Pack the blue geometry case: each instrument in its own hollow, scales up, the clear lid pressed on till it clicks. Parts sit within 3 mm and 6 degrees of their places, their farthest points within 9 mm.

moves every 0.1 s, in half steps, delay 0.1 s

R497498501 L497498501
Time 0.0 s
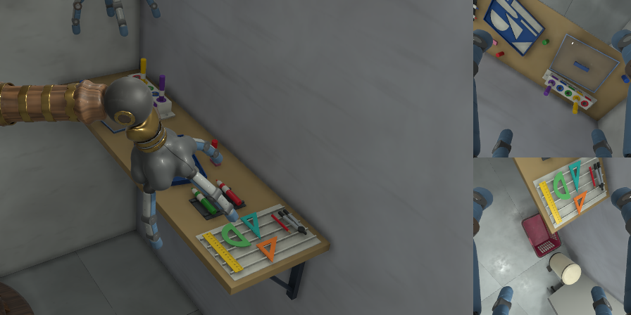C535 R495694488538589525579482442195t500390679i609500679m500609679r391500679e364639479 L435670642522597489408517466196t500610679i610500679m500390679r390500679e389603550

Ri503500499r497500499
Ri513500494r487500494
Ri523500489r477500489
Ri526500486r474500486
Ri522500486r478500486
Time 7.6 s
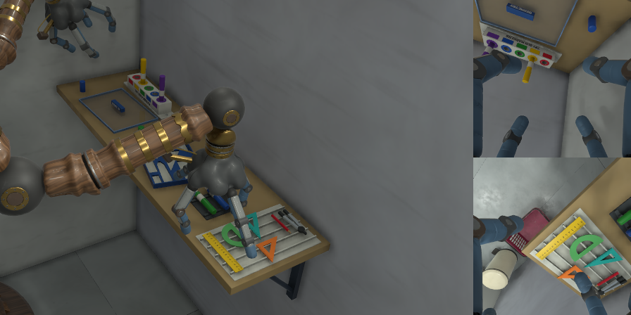C535 R509722507500600500582499558100t500440679i646500657m500560679r354500657e415681470 L411699673543581540415551487115t500567679i567500679m500433679r433500679e366672546

R504526509502500496500t500513500m500487500
R505530512t500513496m500487497
R507534513502500496500t500513491m500487492
R507534513502500496500t500511488m500488488
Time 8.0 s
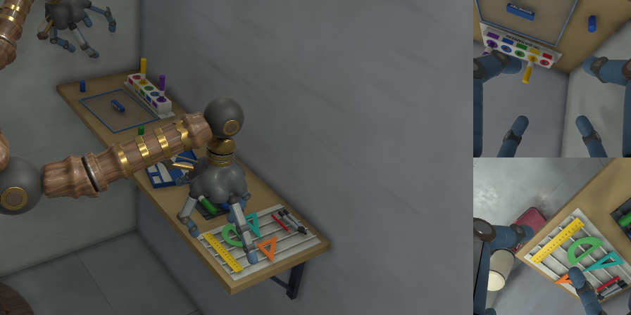C535 R511729509502600502582497558067t500457675i646500657m500544676r354500657e415681471 L411699673543581540415551487115t500567679i567500679m500433679r433500679e366672546

R507534513502500496500t500512488m500488487
R507534513503500495500t500512492m500489491
R505534512t500508496m500489496
R503532511502502496500m500491499
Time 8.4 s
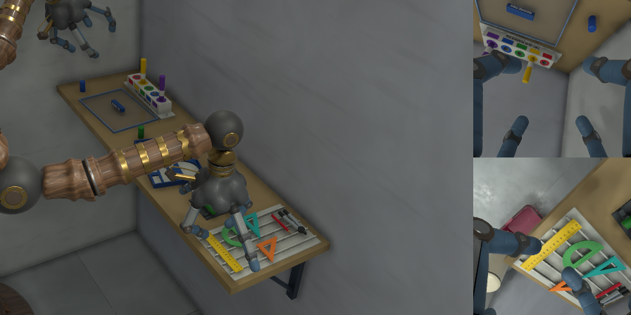C535 R513738512504600503581495558039t500471663i646500657m500530663r354500657e414681472 L411699673543581540415551487115t500567679i567500679m500433679r433500679e366672546

R504528509t500502500
R502522505502500496500t500502500m500495500
R501514503t500505500
R499508502t500503499m500497498
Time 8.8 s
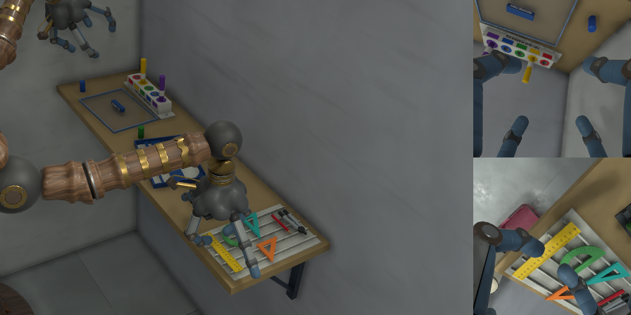C535 R514743513506600504582493557028t500475663i646500657m500523663r354500657e413682472 L411699673543581540415551487115t500567679i567500679m500433679r433500679e366672546

Rt500507496i495500504m500490493r505500504
Rt500501499i500500501m500498499r500500501
R497498501t500504498i496500503m500493497r504500503
Rt500499502i502500498m500504503r498500498
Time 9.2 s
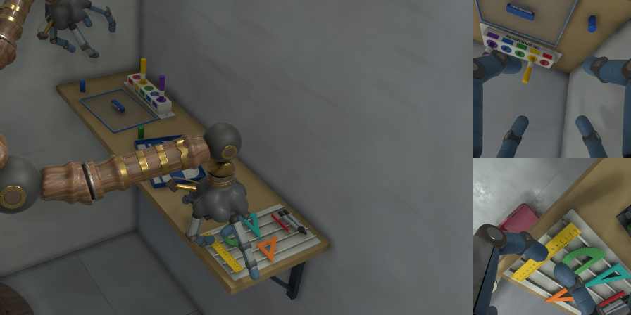C535 R514744513506600504582493557017t500480661i643500660m500516660r357500660e413682472 L411699673543581540415551487115t500567679i567500679m500433679r433500679e366672546

R497500501t500500502i502500498r498500498
R497504501m500505503
R497510501
R497516501
R497518501
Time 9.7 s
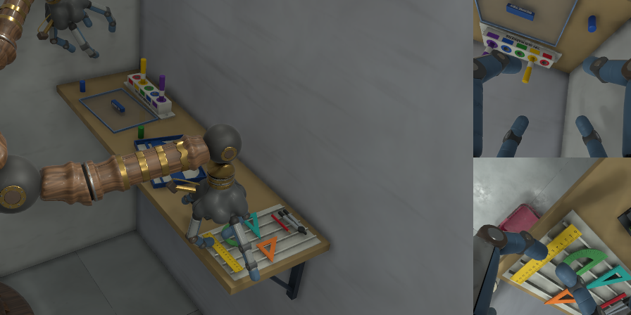C535 R514746513506600504582493557022t500479663i645500658m500521663r355500658e413682472 L411699673543581540415551487115t500567679i567500679m500433679r433500679e366672546

R497516501
R497512501
R499506502
hold
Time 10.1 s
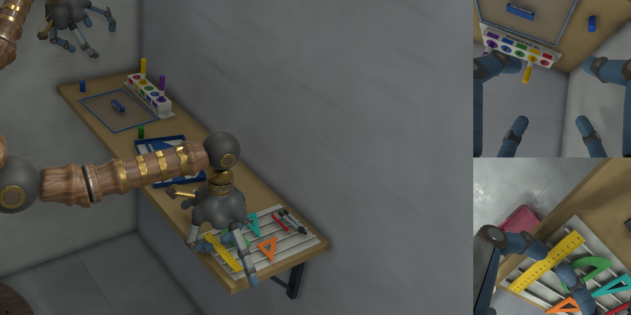C535 R514749513506600504582493557022t500479663i645500658m500521663r355500658e413682473 L411699673543581540415551487115t500567679i567500679m500433679r433500679e366672546

R497498501
Rt500503500m500497500
Rt500505500m500495500
Rt500505500
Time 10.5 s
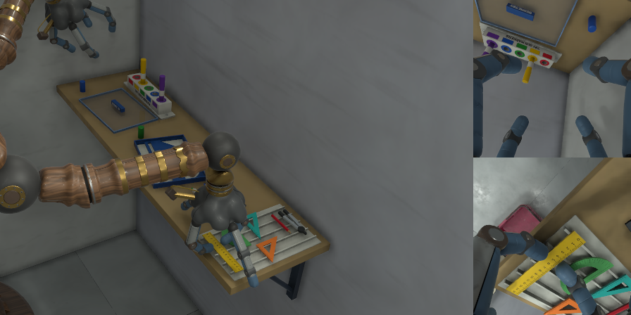C535 R514750513506600504582493557018t500481663i645500658m500519663r355500658e413682473 L411699673543581540415551487115t500567679i567500679m500433679r433500679e366672546

Rt500505500m500495500
Rt500501499i499500501m500498498r501500501
Ri497500503r503500503
Rm500497497
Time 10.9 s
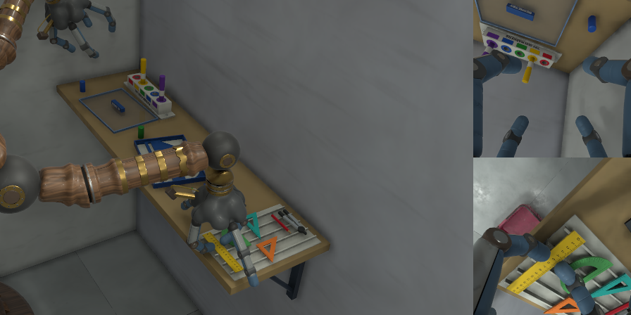C535 R514749513506600504582493557016t500483663i645500658m500518664r355500658e413682473 L411699673543581540415551487115t500567679i567500679m500433679r433500679e366672546

Ri496500504r504500504
Ri494500505r506500505
hold
hold
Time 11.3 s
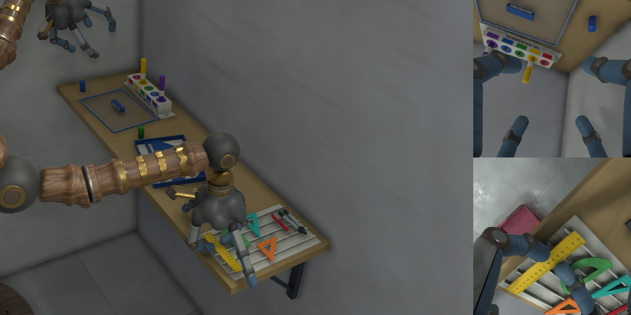C535 R514750513506600504582493557016t500483663i639500664m500518663r361500664e413682473 L411699673543581540415551487115t500567679i567500679m500433679r433500679e366672546

R496488503
R494478508
R484468526499502502500
R472462544497504505500
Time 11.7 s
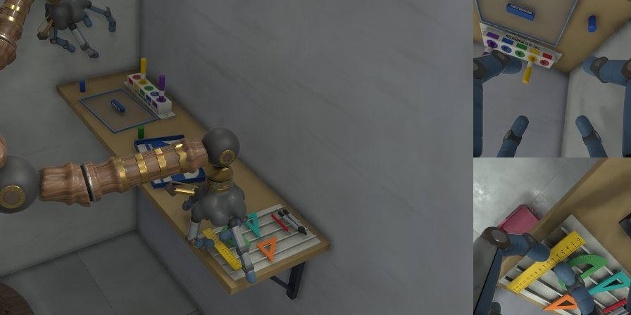C535 R513746516505600504582493557016t500482663i638500664m500518663r362500664e412682473 L411699673543581540415551487115t500567679i567500679m500433679r433500679e366672546

R460460567497504505500
R449466586498506508500
R443472594497506510500
R441478598495506509500
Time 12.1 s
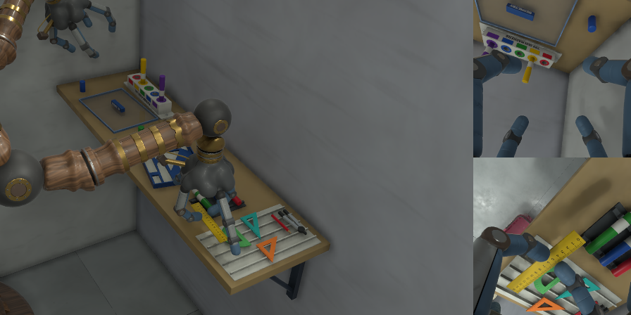C535 R502738533500600501585499553016t500482663i638500664m500518663r362500664e413682479 L411699673543581540415551487115t500567679i567500679m500433679r433500679e366672546

R439484601496508507500e519490533
R439488601498508508500
R441490598497506510500
R440494599497506510500
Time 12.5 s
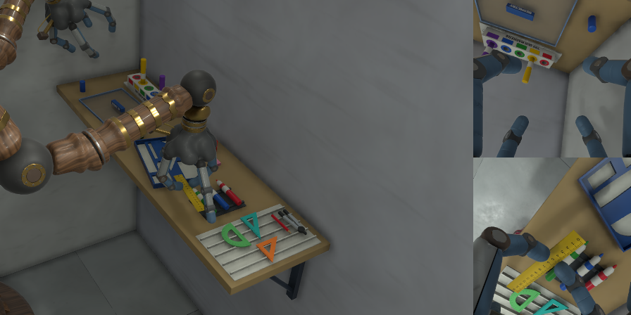C535 R489736555494600498587506548016t500482663i638500664m500518663r362500664e416679487 L411699673543581540415551487115t500567679i567500679m500433679r433500679e366672546

R440496599498506508500
R438500599498506508500
R440502599496508507500
R440506599495508509500
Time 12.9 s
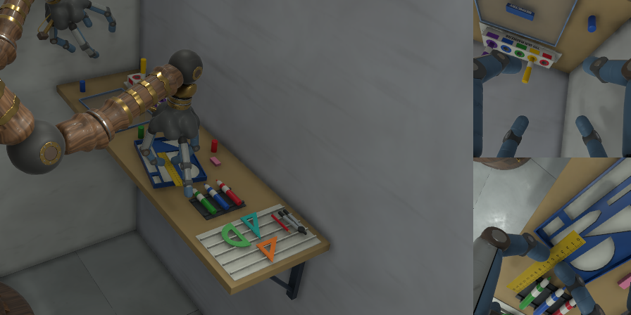C535 R476736578488599495590513543016t500482663i638500664m500518663r362500664e419675500 L411699673543581540415551487115t500567679i567500679m500433679r433500679e366672546

R441510598498506508500
R446514592498506508500
R455520576499506506500
R464522558500504504500
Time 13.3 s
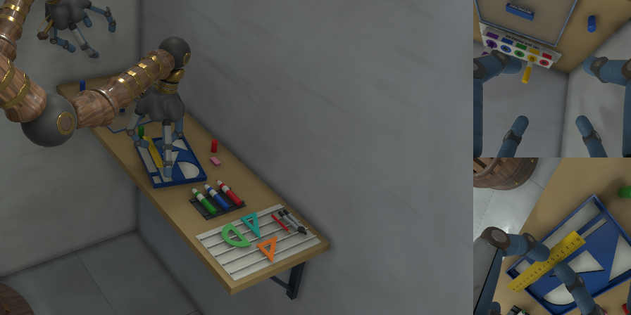C535 R464739598482598492591520537016t500482663i638500664m500518663r362500664e422669514 L411699673543581540415551487115t500567679i567500679m500433679r433500679e366672546

R478522533
R490516515
R497510501
hold
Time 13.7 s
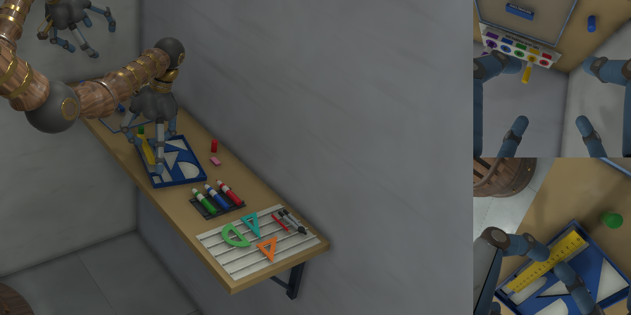C535 R461743603481598492591521537016t500482663i638500664m500518663r362500664e421667518 L411699673543581540415551487115t500567679i567500679m500433679r433500679e366672546

hold
R498498499500500500500
R498498499
hold
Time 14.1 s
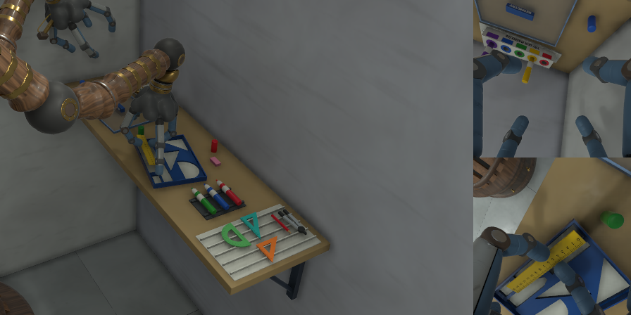C535 R461744603481598492591521537016t500482663i638500664m500518663r362500664e421667518 L411699673543581540415551487115t500567679i567500679m500433679r433500679e366672546

R498504499
R496510498
R496512498
R496514498
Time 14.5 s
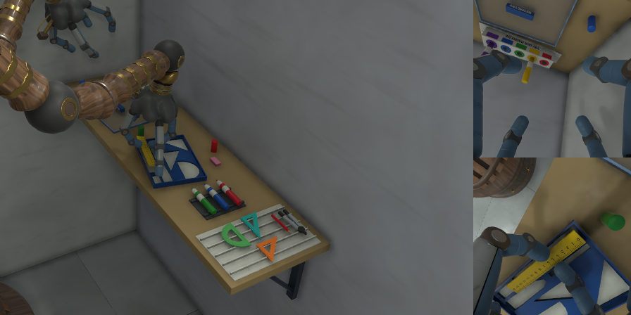C535 R460746603481598492591521537014t500483663i638500664m500517662r362500664e421667519 L411699673543581540415551487115t500567679i567500679m500433679r433500679e366672546

R498514499t500501499i499500501r501500501
R499510497
R499504497t500504500i508500493m500497501r492500493
R499500497t500504501
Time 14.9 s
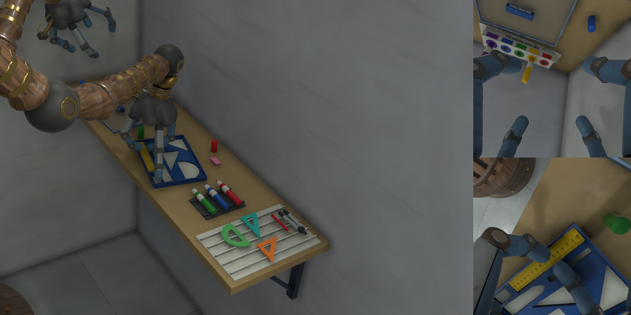C535 R460748603481598492591521537011t500484662i638500664m500515662r362500664e421667519 L411699673543581540415551487115t500567679i567500679m500433679r433500679e366672546

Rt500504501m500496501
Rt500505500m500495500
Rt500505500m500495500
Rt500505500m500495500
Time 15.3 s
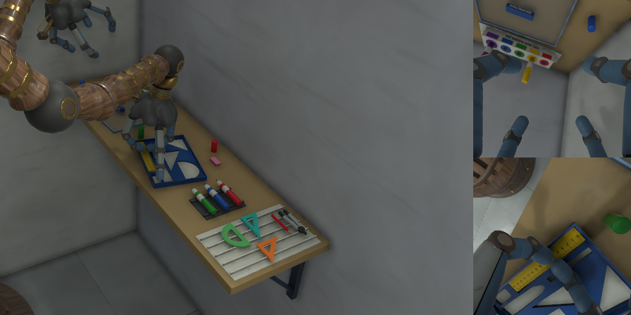C535 R460748603481598492591521537000t500491663i645500658m500510663r355500658e421667519 L411699673543581540415551487115t500567679i567500679m500433679r433500679e366672546

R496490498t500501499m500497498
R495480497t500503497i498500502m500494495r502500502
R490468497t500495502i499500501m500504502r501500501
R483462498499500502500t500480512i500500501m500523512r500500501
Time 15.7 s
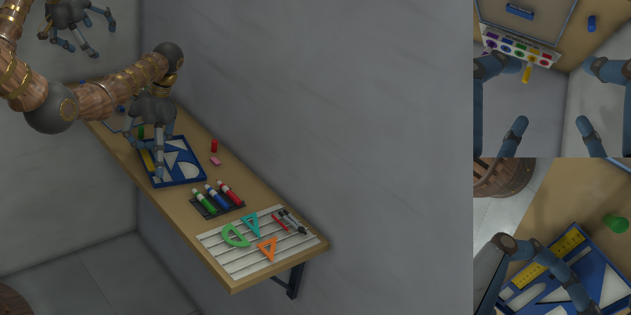C535 R459744603481598492591520537000t500491663i644500659m500508662r356500659e420668518 L411699673543581540415551487115t500567679i567500679m500433679r433500679e366672546

R483468498t500467516i501500499m500536516r499500499
R486478497t500472511i501500499m500532513r499500499
R488488498499500502500t500481506
R488496498t500490503
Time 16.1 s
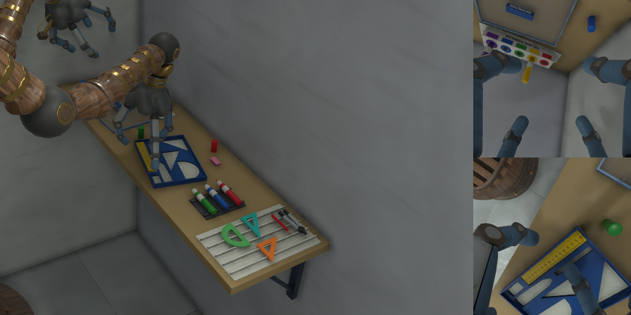C535 R456739602480598492591522537065t500458678i645500658m500543678r355500658e419669517 L411699673543581540415551487115t500567679i567500679m500433679r433500679e366672546

R481498497499500502500t500497500
R475500496499500502500t500499499
R472504497499500502500
R475508496499500502500
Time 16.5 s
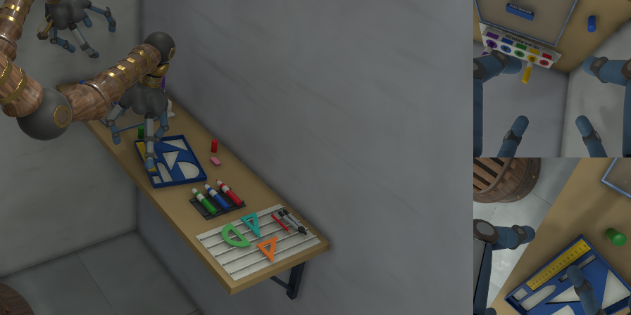C535 R452740602479597491590523536071t500455679i646500658m500545679r354500658e417671516 L411699673543581540415551487115t500567679i567500679m500433679r433500679e366672546

R484508496
R494508499501500503500
R498510499
R499508497500500500500
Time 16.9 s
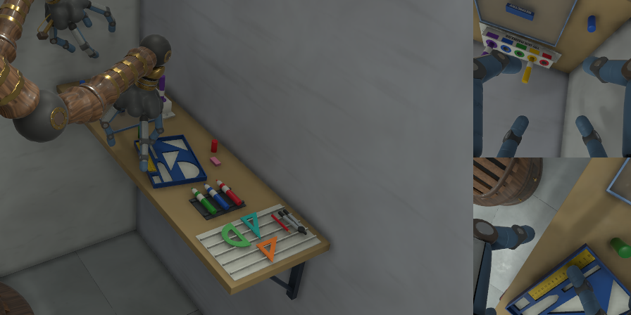C535 R450742602477597491590524536071t500454679i646500658m500545679r354500658e416671516 L411699673543581540415551487115t500567679i567500679m500433679r433500679e366672546

R499504497
R499502497
R500502496
R501502494m500502500
R504502493m499503501
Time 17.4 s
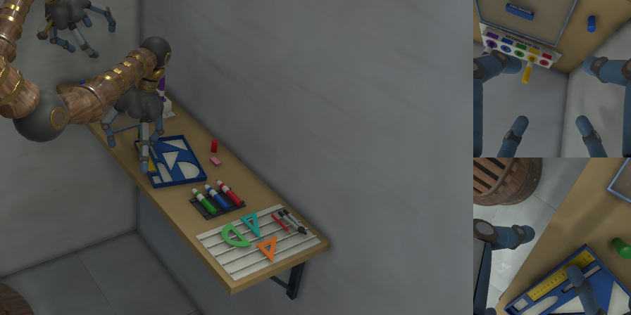C535 R450743602478597491590524537070t500454679i646500658m501544678r354500658e416671516 L411699673543581540415551487115t500567679i567500679m500433679r433500679e366672546

hold
R499496497
R498488499
R503482499m501500500
